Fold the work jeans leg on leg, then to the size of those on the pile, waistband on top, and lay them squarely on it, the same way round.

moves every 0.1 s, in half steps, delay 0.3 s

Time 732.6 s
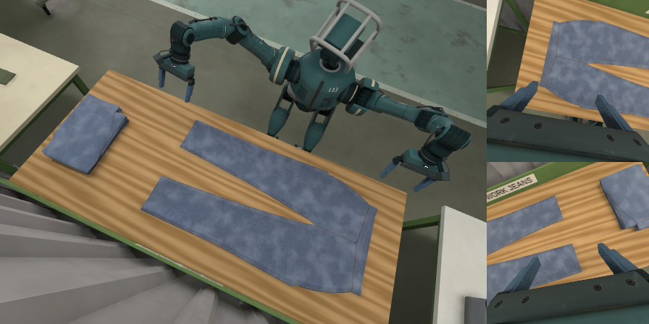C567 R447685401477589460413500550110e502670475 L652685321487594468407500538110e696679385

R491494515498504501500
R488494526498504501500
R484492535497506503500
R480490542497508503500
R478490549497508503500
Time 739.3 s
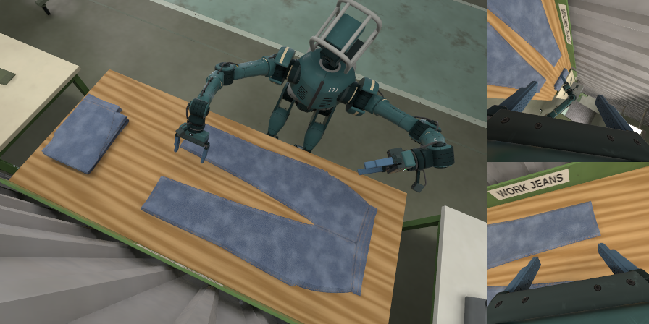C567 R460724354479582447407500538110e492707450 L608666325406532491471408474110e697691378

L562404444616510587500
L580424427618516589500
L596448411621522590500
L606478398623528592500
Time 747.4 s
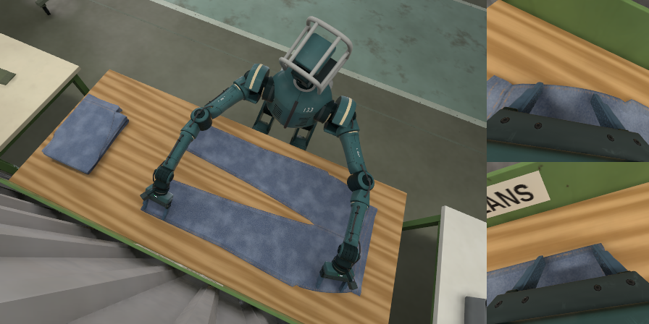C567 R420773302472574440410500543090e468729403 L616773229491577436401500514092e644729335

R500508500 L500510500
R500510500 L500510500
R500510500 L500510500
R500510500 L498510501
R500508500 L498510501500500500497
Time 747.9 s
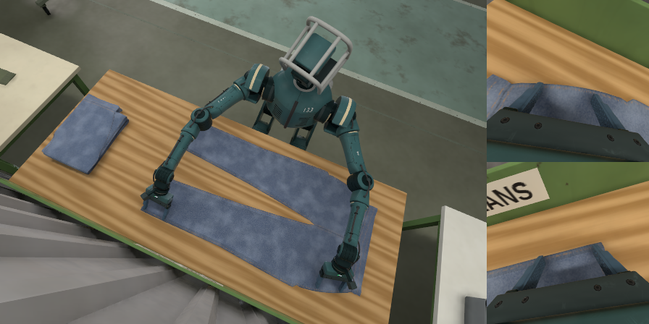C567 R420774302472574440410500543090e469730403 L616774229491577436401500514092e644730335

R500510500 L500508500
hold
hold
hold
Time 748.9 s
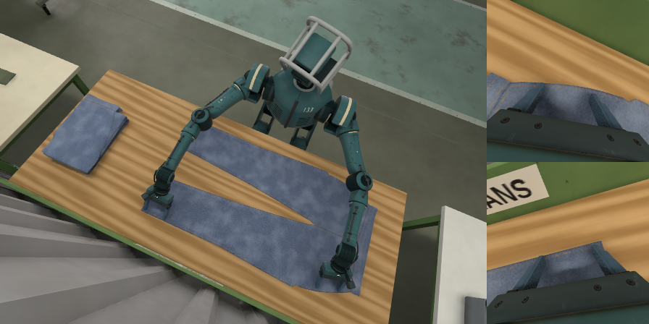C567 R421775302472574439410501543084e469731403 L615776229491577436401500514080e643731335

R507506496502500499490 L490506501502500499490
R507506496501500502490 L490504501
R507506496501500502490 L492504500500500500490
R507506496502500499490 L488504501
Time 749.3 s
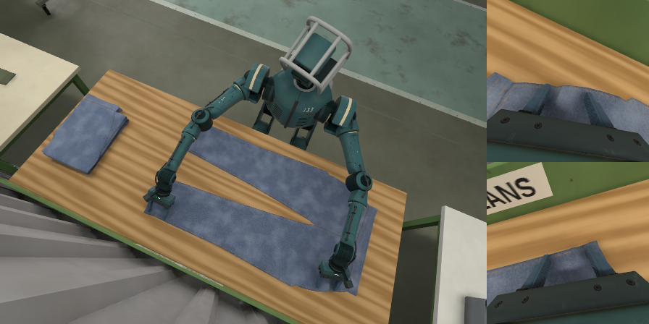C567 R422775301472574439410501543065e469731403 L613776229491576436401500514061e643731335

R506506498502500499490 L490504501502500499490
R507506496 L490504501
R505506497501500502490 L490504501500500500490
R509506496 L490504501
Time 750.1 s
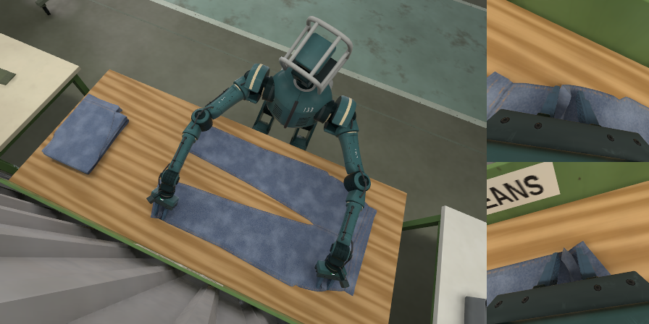C567 R426775299472574439409500542029e469731403 L610776230491576436401500514028e641731335

R507506496500500500491 L492504500500500500492
R509506496 L488504501
R507506496502500499495 L490504501500500500494
R507506496 L488504501502500499494
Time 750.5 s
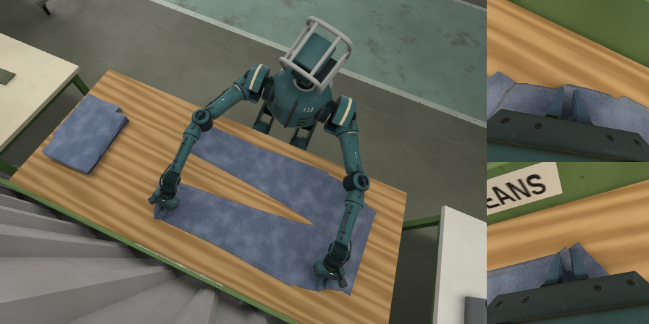C567 R428775299472574439410500543014e469731402 L608776230491577436401500514013e640731335

R509506496 L488504501
hold
L496504499
L498504499500500500490
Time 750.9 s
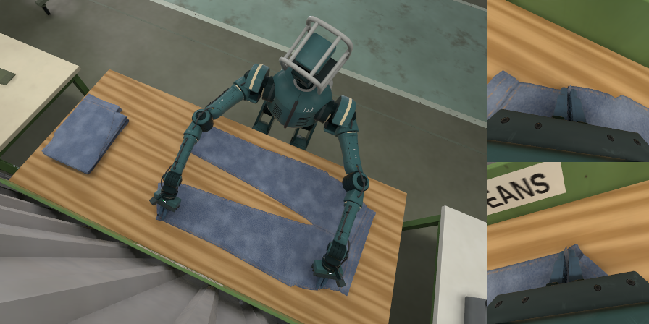C567 R429775298472574439410500543006e470731402 L606776231491577437401500514005e638731335

hold
hold
R502500501 L498498501
R505492505500500500500 L499490504500502500500
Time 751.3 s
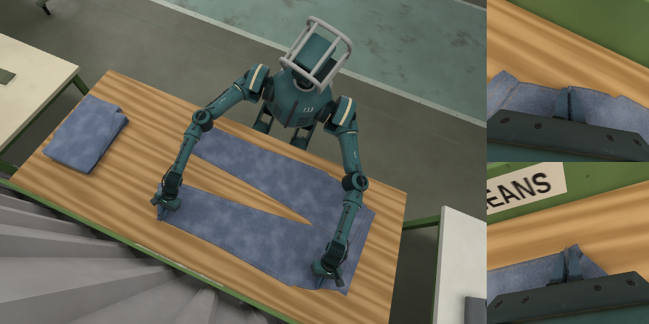C567 R430775298472574439410500543006e470731402 L605776231491577436401500514004e638731335

R504482509 L502480508
R505474511 L504474509498502501500
R505468513e481480523 L505470511498502501500
R508466516e479478522 L505466513498504501500
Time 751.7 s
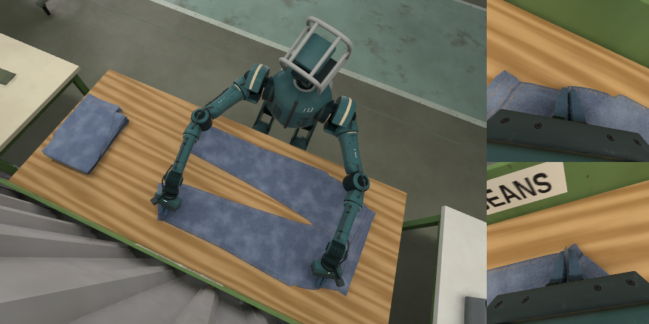C567 R430774298472574439410500543006e469730403 L605775231491577437401500515004e640730335

R507462519500498500500e478480528 L506462515
R508462521 L506462517498504501500
R510458524 L508460521e537480509
R511454526 L510456522498504501500
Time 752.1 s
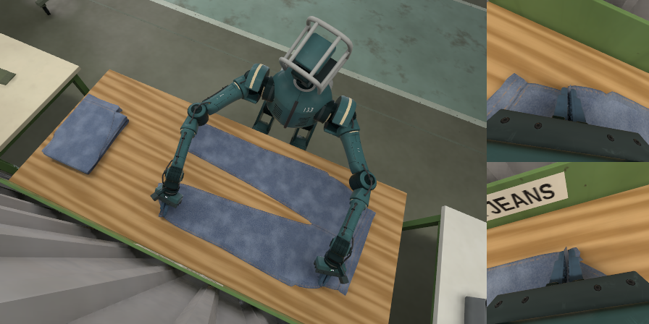C567 R432767301471574439410500543006e464727407 L607768234490576436401500516004e646728336

R511454528498498501500 L510456524
R511456528 L511456526498504501500
R512452530 L513456527498504501500
R513450534 L514456529498504501500
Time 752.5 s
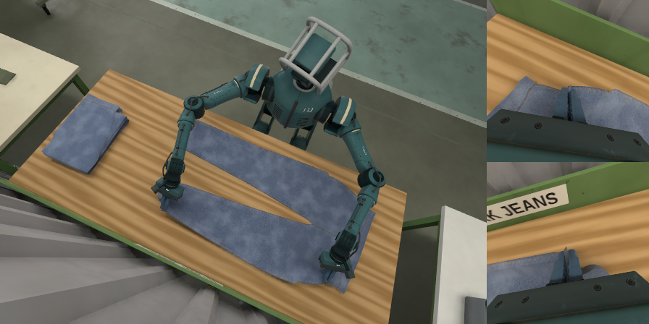C567 R434757307472574438409500541006e459722416 L608758239488575435402500519004e655724338

R514454536498498501500 L512456530498504501500
R514456536 L512456532498504501500
R514458536e488480532 L515458533498504501500
R515456535500498500500e489480536 L515462533498504501500
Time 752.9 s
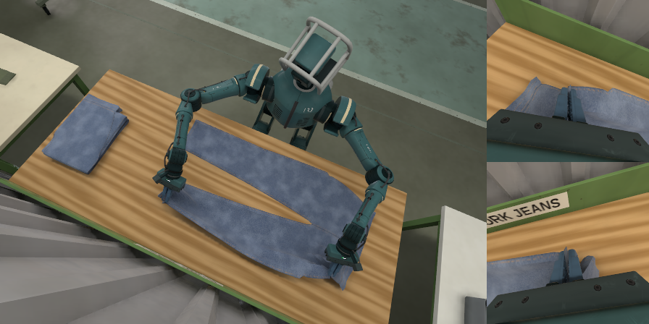C567 R437747313472573438409500541006e456719421 L611750244485574434402500522004e661722340

R514460538498498501500 L515464533498504501500
R514464536 L515464533498504501500
R514466536 L514466531498504501500
R515466533500498500500 L512470530498504501500
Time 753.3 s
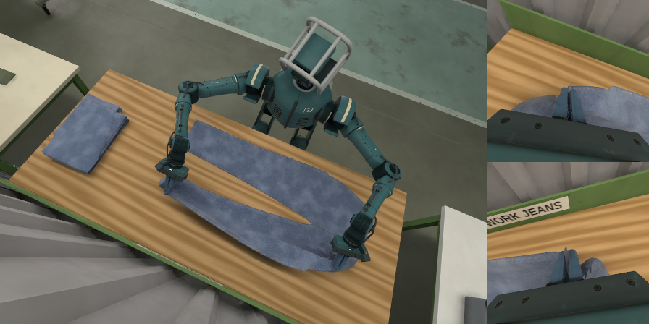C567 R440738321473572436408500540006e453716428 L613741252483573433403500524004e669720343

R512470532 L512474530498504501500
R510476529500498500500 L511476528
R509478525 L510478524500502500500
R508482523 L509482520499504498500
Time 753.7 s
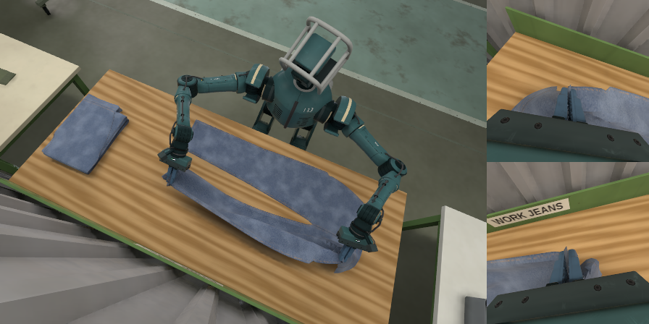C567 R443731329473571435408500539006e451714435 L616735258481571433404500527004e675718347

R507484519498500501500 L509488518
R506488515 L506490515
R503492510 L504492507
L501496502
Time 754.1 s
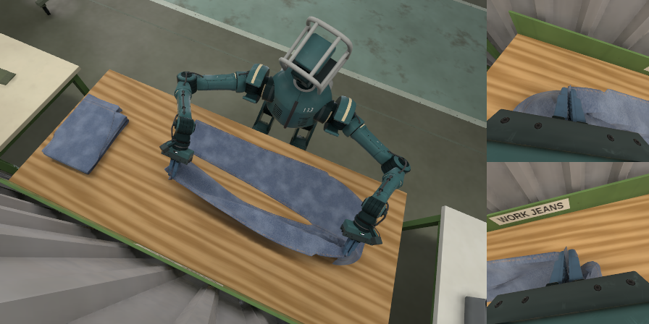C567 R445727334473571435408500538006e450713439 L618731263480571433404500529004e679717350

L500500500498500501500
L500500500
Le503490503
hold
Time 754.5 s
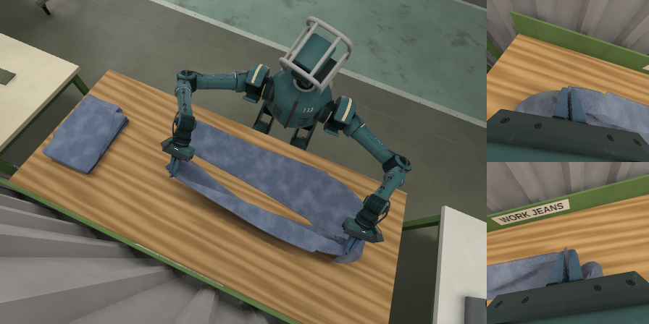C567 R445726336473571435408500538006e450713441 L619729265479571433404500529004e680717351

hold
hold
hold
B497500500
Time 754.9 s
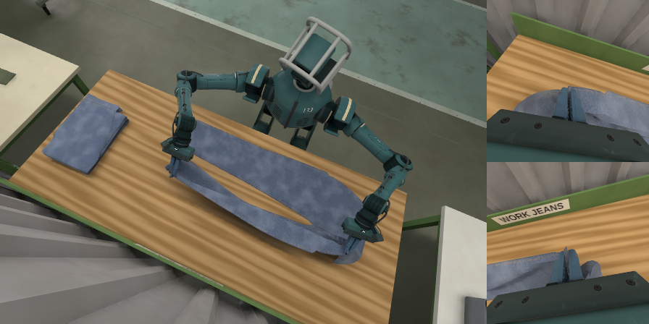C567 R445726335473571435408500538006e450713441 L619730265479571432404500529004e680716351

B488500500
B473500500
B458500500
B448500500
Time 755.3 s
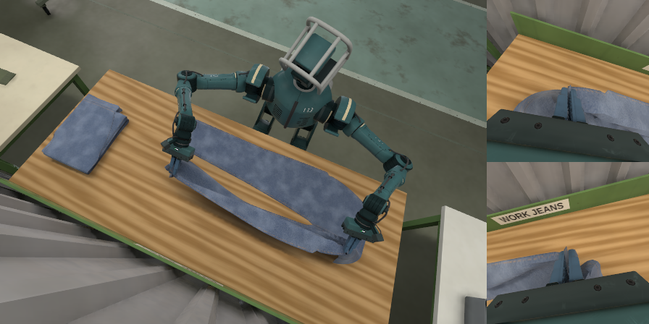C567 R446726337473571435408500538006e451713443 L619730266479571432404500529004e681716353

B442500500
B442500500
B448500500
R500500500 B458500500
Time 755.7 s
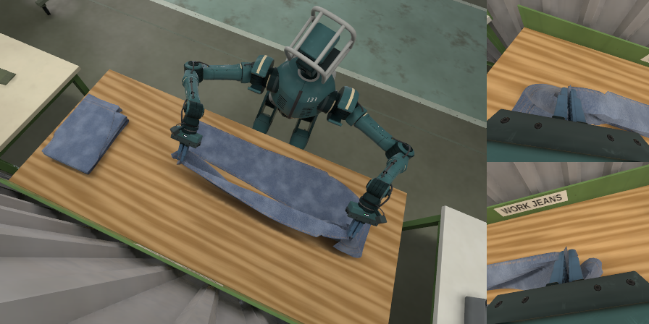C567 R453726353473571435408500538006e456713456 L626730282479571432404500529004e686716366

B471500500
B486500500
hold
hold
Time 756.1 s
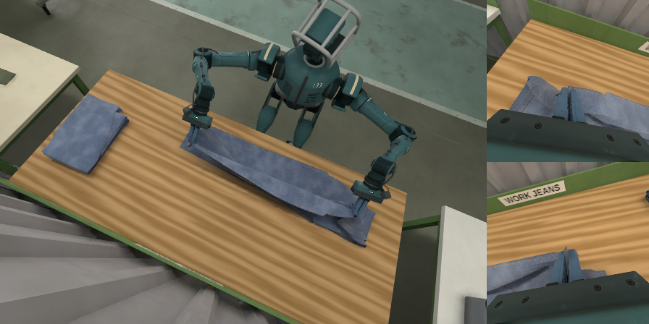C567 R461725374473570434408500538006e465713479 L634729303479570432404500529004e696716390

hold
hold
hold
hold
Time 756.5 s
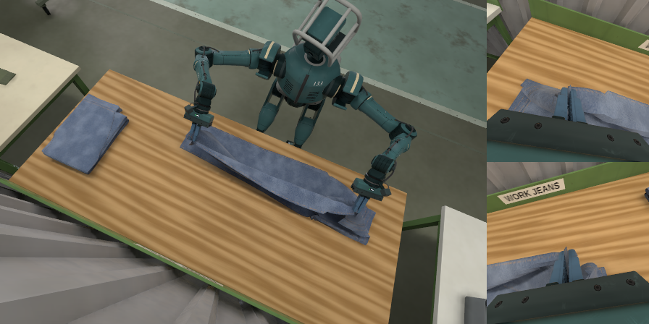C567 R461726374473571435408500538006e466713480 L634730304479571432404500529004e696716390

hold
hold
R500500500 L500500500
hold
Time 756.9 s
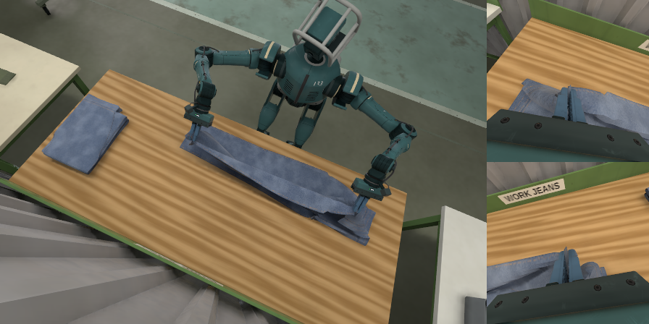C567 R461726374473571435408500538006e466713480 L634730304479571432404500529004e696716390

hold
hold
hold
hold
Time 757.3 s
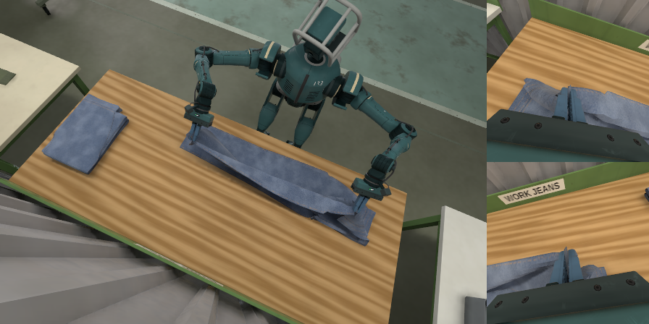C567 R461726374473571435408500538006e466713480 L634730304479571432404500529004e696716390

hold
hold
hold
hold
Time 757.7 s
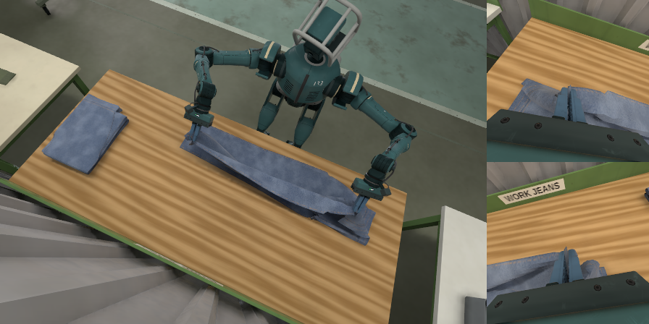C567 R461726374473571435408500538006e466713480 L634730304479571432404500529004e696716390

hold
hold
hold
hold
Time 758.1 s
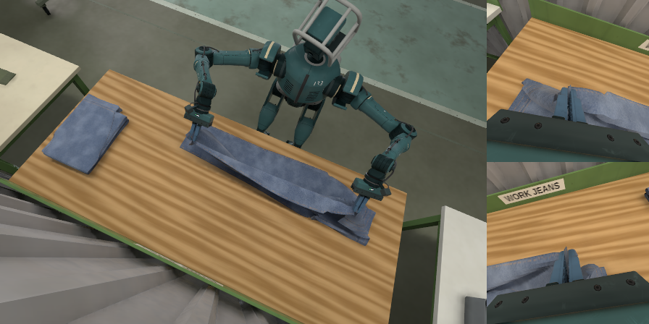C567 R461726374473571435408500538006e466713480 L634730304479571432404500529004e696716390

hold
hold
hold
hold
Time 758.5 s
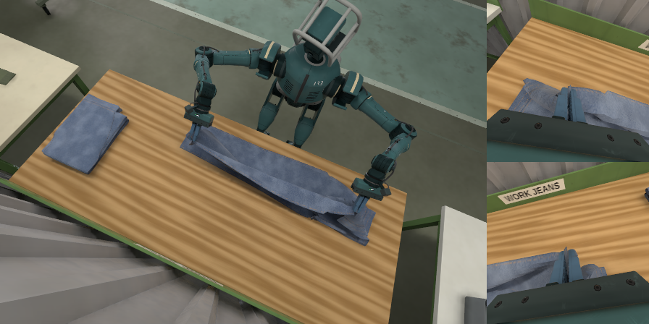C567 R461726374473571435408500538006e466713480 L634730304479571432404500529004e696716390

hold
hold
hold
hold
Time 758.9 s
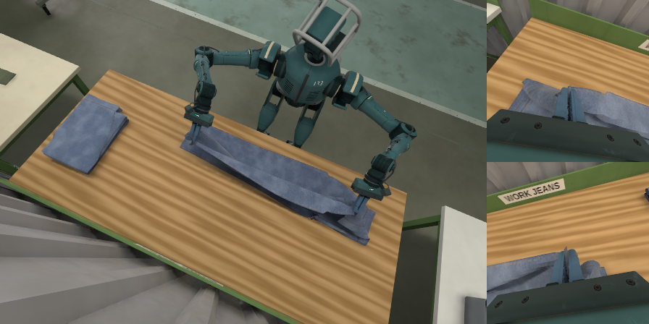C567 R461726374473571435408500538006e466713480 L634730304479571432404500529004e696716390

hold
hold
hold
hold
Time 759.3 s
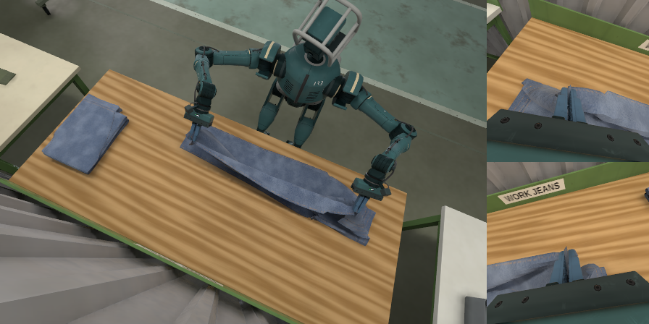C567 R461726374473571435408500538006e466713480 L634730304479571432404500529004e696716390

hold
R501506504 L503502505
R503512510498500501500 L505508511498502501500
R504518514496500501500 L508512514496502501500
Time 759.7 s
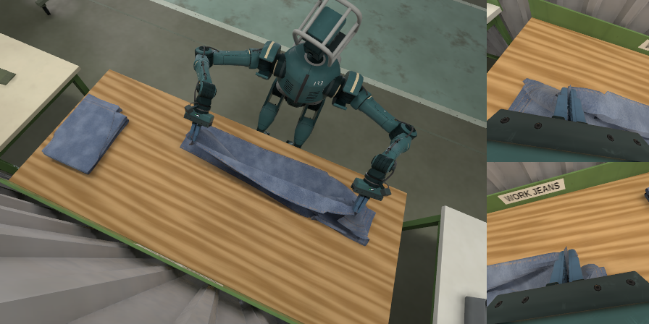C567 R461726374473571435408500538006e466713480 L634730304479571432404500529004e696716390

R504520515496500501500 L506514517496502501500
R506526517496500501500 L509518518496502501500
R509530518497498503500 L510520522496504501500
R510532522495498503500 L512522524497504503500
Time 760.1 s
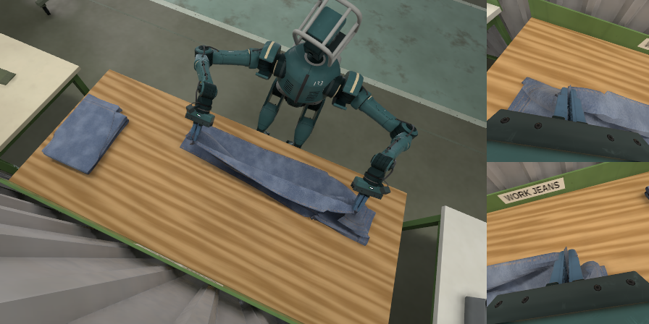C567 R462729376473569433408500538006e465715482 L636732306478569431405500530004e698717392

R509534525494500502500 L513524526495504503500
R509536527492500502500 L513528527494504502500
R512538530492500502500 L514530531494504502500
R512538532492500502500 L514532531494506502500
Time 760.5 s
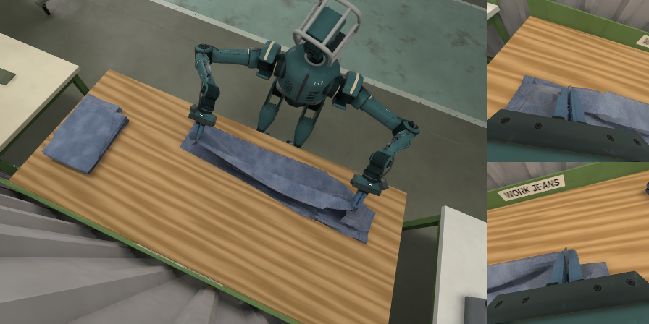C567 R464735380472566431407500538006e464718489 L638736311476567430405500532004e704719397

R513538534492500502500 L514534531494506502500
R514540536493500504500 L514536531493506504500
R514540538493500504500 L514536531493506504500
R514538538492498502500 L514534531495504503500
